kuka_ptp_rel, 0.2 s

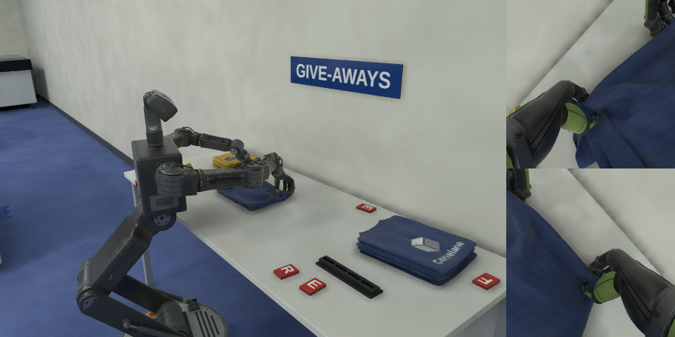R joints 83 -4 -93 52 68 -57 37, 601 110 18, -9 -4 -100, 89 44 -10, 18, tips 16 35 122, 21 66 125, 4 69 125, -13 66 122, -28 68 110. L joints 80 62 -89 99 60 -60 51, 535 320 17, -10 -2 -100, -99 -10 10, 12, tips 17 -38 121, 21 -64 124, 4 -67 124, -13 -66 122, -28 -67 109. Torso joints 337. Base. Camera -125 -1614 828, 30 89 -34, 94 -33 -3

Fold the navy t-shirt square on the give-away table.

R: PTP_REL {A1 -0.05, A2 0.28, A3 -0.08, A4 0.63, A5 -0.23, A6 -0.04, A7 0.43}
R: GRIP(20.1)
R: SET_thumb({thumb_x 0.5, thumb_y 5.7, thumb_z -1.4})
R: SET_index({index_x -0.5, index_y -3.5, index_z -0.3})
R: SET_middle({middle_x 0.0, middle_y -1.9, middle_z -0.3})
R: SET_ring({ring_x 0.0, ring_y -2.1, ring_z 0.1})
R: SET_little({little_x 0.0, little_y -3.6, little_z 0.0})
L: PTP_REL {A1 -0.05, A2 0.24, A3 0.02, A4 0.46, A5 -0.13, A6 -0.10, A7 0.23}
L: GRIP(26.4)
L: SET_thumb({thumb_x -0.8, thumb_y 5.9, thumb_z 1.8})
L: SET_index({index_x 0.1, index_y -3.4, index_z 1.0})
L: SET_middle({middle_x 0.0, middle_y -1.3, middle_z 0.7})
L: SET_ring({ring_x 0.0, ring_y 0.1, ring_z -0.5})
L: SET_little({little_x 0.1, little_y 0.7, little_z 0.0})
